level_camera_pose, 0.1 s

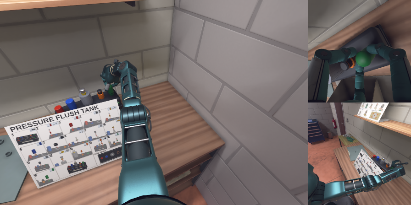R -269 494 641, -42 86 27, 73 50 -46, 27, tips 0 -16 148, 22 12 152, -21 12 152. Base. Camera 691, 0 70 71, 100 0 0
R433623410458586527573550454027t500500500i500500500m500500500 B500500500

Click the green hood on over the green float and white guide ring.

R433629410458586527573550454012i488493495m512493495
